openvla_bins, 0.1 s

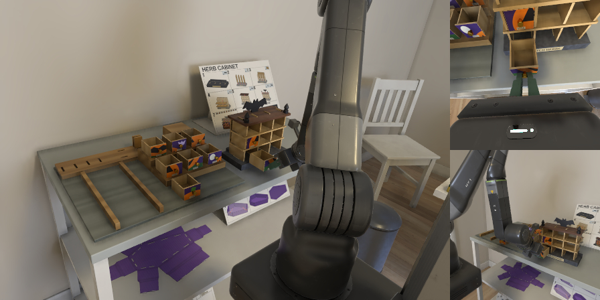R 163 51 1020, -49 35 80, 78 -23 58, 10. Base. Camera 547, 7 -89 -45

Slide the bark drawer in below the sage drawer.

125 127 132 128 128 128 0 128 128 128
